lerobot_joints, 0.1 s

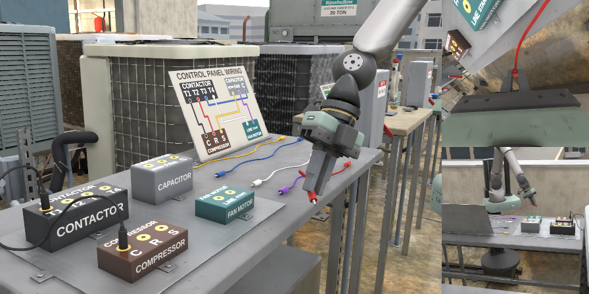R joints -11 14 6 129 46 16 39, 478 181 87, 34 33 -88, -82 -35 -45, 11. Torso joints 498. Base. Camera 641 851 328, 0 -97 -25, -100 0 1
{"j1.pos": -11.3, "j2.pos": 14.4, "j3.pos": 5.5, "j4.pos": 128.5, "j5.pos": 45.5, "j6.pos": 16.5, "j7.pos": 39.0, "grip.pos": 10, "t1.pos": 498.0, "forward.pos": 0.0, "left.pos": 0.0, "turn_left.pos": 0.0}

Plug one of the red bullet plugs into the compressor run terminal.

{"j1.pos": -26.1, "j2.pos": 18.0, "j3.pos": -4.2, "j4.pos": 121.5, "j5.pos": 26.0, "j6.pos": 13.8, "j7.pos": 47.8, "grip.pos": 0, "t1.pos": 497.9, "forward.pos": 0.0, "left.pos": -0.1, "turn_left.pos": 0.0}
